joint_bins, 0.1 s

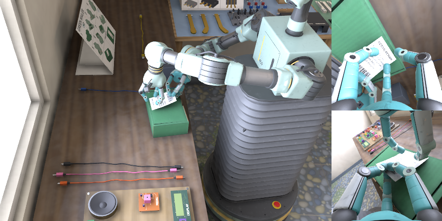R joints 29 36 -37 124 -135 50 -55, 488 -22 915, 48 84 -27, 41 -48 -78, 0, tips 0 -5 146, 6 3 146, -6 5 146. L joints 105 2 -115 69 -95 86 38, 575 -17 906, 5 0 -100, 100 4 5, 39, tips 0 27 147, 24 -14 147, -24 -13 146. Torso joints 304. Base. Camera 720 1084 1892, -13 -71 -69, -99 15 3

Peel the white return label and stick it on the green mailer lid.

128 128 128 128 128 128 128 15 128 128 128 128 128 128 128 128 128 126 128 128 128 127 126 129 69 128 128 128 128 128 128 128 128 128 128 128 128 128
